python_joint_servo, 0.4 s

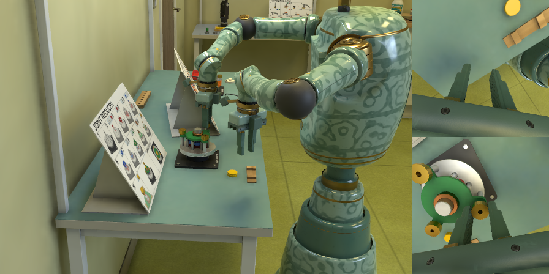R joints 96 11 -108 84 -113 87 -121, 477 -22 945, 0 -2 -100, -21 -98 2, 25. L joints 84 63 -94 135 107 -101 59, 331 240 965, 0 -1 -100, -71 -70 0, 30. Torso joints 365. Base. Camera 307 1572 1538, 10 -92 -37, -99 -11 2
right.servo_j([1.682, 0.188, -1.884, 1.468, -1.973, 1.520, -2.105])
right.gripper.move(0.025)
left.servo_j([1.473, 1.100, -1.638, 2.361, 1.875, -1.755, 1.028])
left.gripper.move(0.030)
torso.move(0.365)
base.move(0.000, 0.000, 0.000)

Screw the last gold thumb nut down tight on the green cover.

right.servo_j([1.673, 0.186, -1.887, 1.459, -1.975, 1.512, -2.107])
right.gripper.move(0.000)
